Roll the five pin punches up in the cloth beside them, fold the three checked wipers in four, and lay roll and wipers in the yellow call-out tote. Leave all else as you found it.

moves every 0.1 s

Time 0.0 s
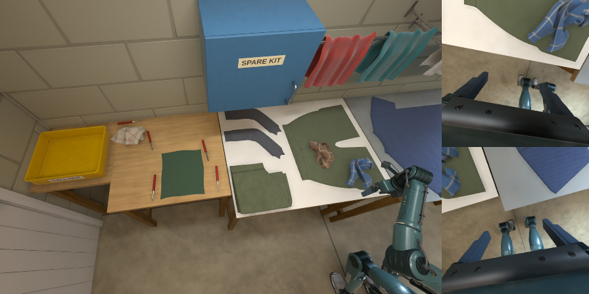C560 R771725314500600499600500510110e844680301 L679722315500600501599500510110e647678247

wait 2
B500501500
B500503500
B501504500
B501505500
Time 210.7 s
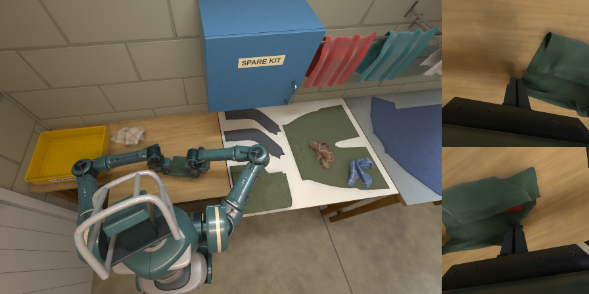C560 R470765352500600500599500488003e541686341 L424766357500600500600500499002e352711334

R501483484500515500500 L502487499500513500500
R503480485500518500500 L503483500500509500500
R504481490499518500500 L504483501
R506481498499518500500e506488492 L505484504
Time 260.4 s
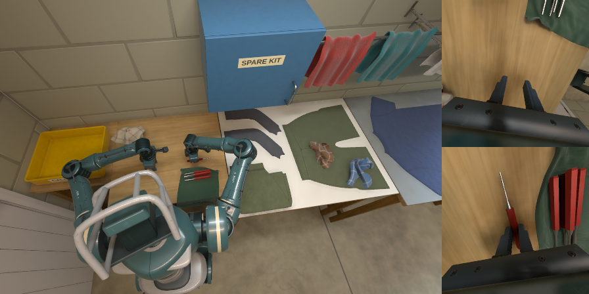C560 R465772377500600499516499401014e527686348 L415752358499600500509500400034e345706331

hold
hold
R500500500500500500495
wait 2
R501491500
R501481500
R500477499
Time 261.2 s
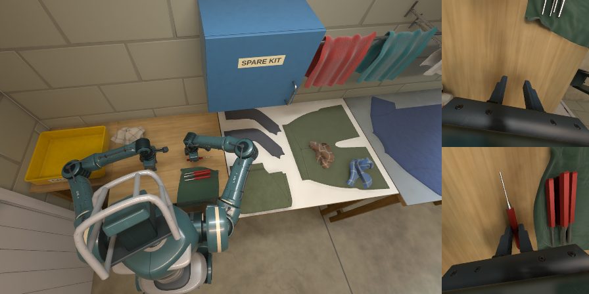C560 R465766376500600499516499401014e528684347 L415752358499600500509500400034e345706331

R501479498500502500500
R503487495500515500500e503488495
R504496490500528500500e504489495
R504500487500533500500e504491495
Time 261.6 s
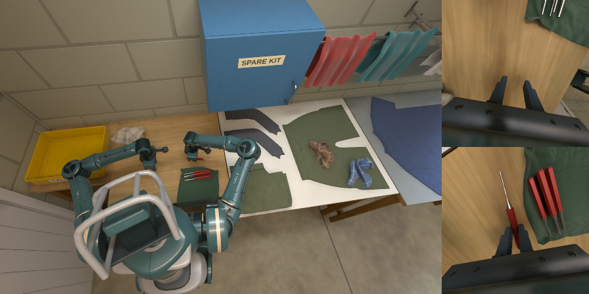C560 R466762373500600500488500401014e530679345 L415752358499600500509500400034e345706331

R505500487500534500500
R505500487500534500500
R505499487500535500500
R505499487499534500500
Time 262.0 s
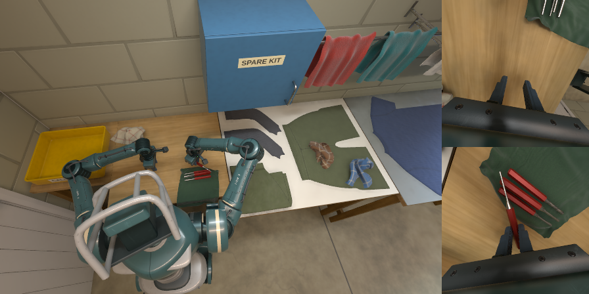C560 R468762368500600500440500420014e532676343 L415752358499600500509500400034e345707331

R505500487499534500500e502490495
R504500487500534500500
R504499487500534500500e506497496
R505500488500535500500e510504497
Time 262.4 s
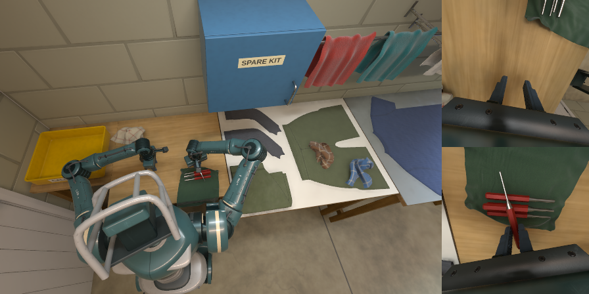C560 R470762362500600500408500460014e534673340 L415752358500600500509500400034e345706331

R505500488500535500500
R505500487500534500500
R505499487499534500500e507499496
R505500487499535500500e509505497
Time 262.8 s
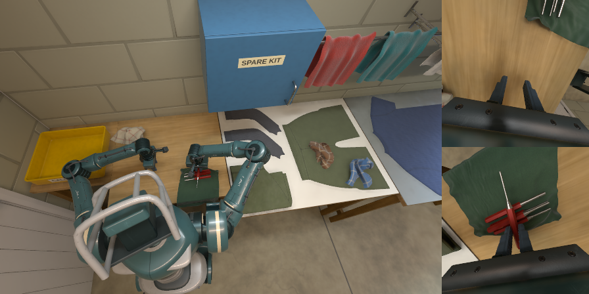C560 R473762356500600499401500512014e537673339 L415752358500600500509500400034e345706331

R504500487500534500500
R505500487500534499500
R505499488499534499500
R505499488499535500500e509504497
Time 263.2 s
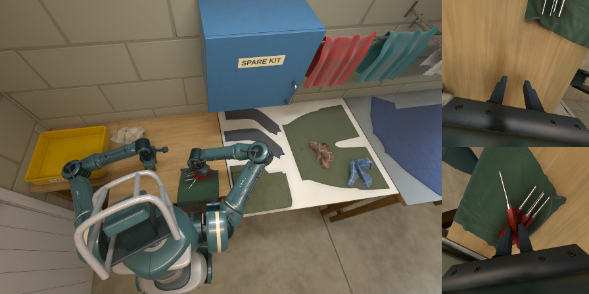C560 R475762351500600499420501560014e539672337 L415752358500600500509500400034e345707331

R505500487500534500500e510506497
R505500487500534500500
R504500487500534500500
R504500487500535500500
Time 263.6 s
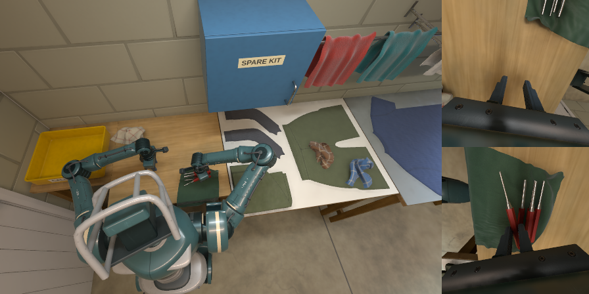C560 R477762345500600500460500592014e543673335 L415752358500600500509500400034e345707331

R505501488500533500500
R503504492500520500500
R501508496
R500511498
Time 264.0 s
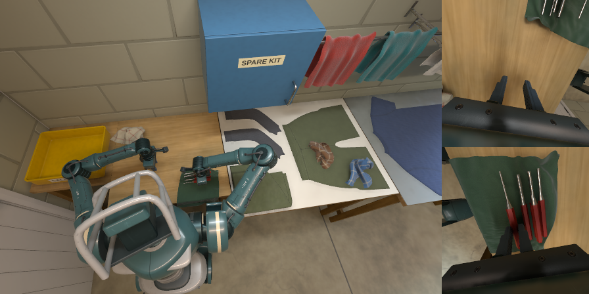C560 R478764342500600500484500599014e544673335 L415752358499600500509500400034e345706331

R500512499
R500511500
R500510501
R500509500e501511504
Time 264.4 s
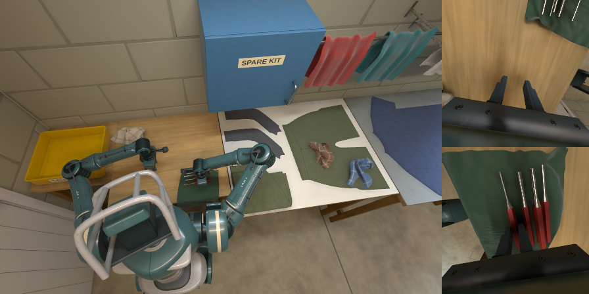C560 R478769342500600500483500599014e542676337 L415752358499600500509500400034e345706331

R500507500e503512503
R500504500e502507501
hold
hold
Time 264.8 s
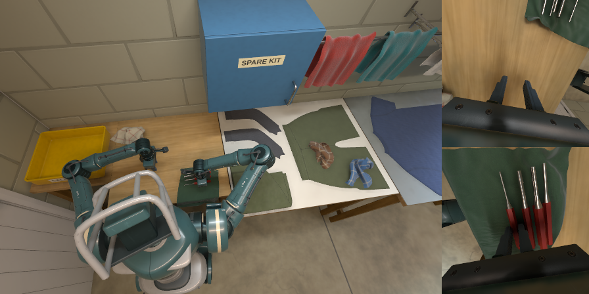C560 R478771342500600500483500599014e543679338 L415752358499600500509500400034e345707331

hold
R500500500500501500510
R500500500500501500505
hold
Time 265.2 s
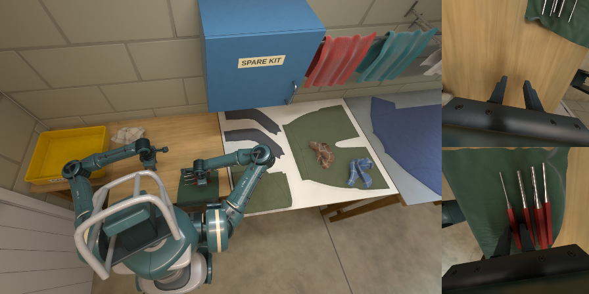C560 R478771342500600500484500599019e543679338 L415752358499600500509500400034e345707331

hold
R500499500
R500491500
R501483500
R502480500
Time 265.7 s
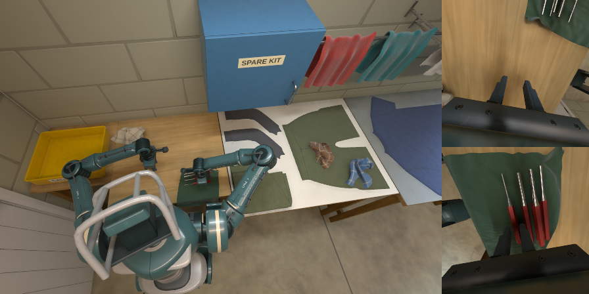C560 R478767342500600500484500599019e544678336 L415752358499600500509500400034e345707331

R503481502500500500504 L502501500
R509487509 L514504502
R517494517500500500506 L527507504500499500500
R522497522 L534508505
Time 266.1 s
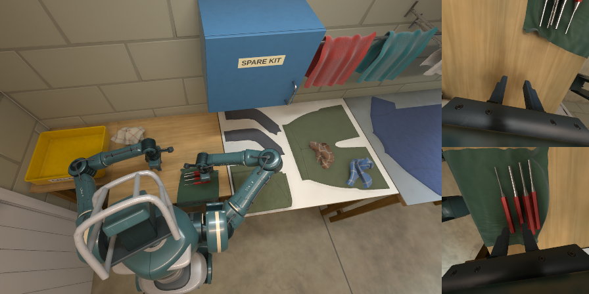C560 R483761347500600500484500599027e550676332 L423754359499600500510500400034e350707334

R522498521500500500503 L534509504500499500500e528501514
R521498521 L533509504501499500500
R521497521500500499504e514511491 L533508505501498500500
R522497522e513513492 L534508505
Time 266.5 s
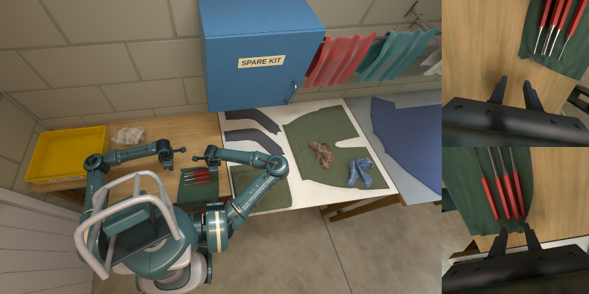C560 R493760356500600499484501599034e556680327 L438758361499600500512500401034e364708340

R520498520e511507492 L532508504500499499500
R512499512 L519505502
R504499504 L506502501
hold
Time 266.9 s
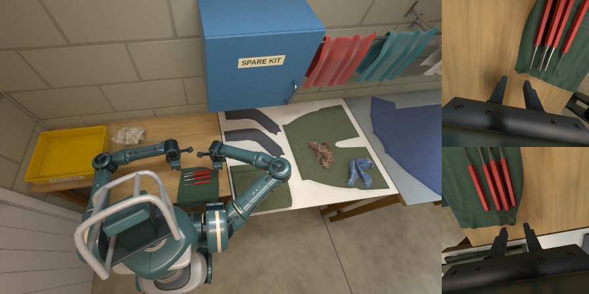C560 R497759360500600499484501599034e559682325 L444760362500600500513500401034e372709342

hold
R485502504500500502496 L502501500500500498497
R471503509499501504492 L505503500501500496500
R465504511499502505500 L505504501501500496496
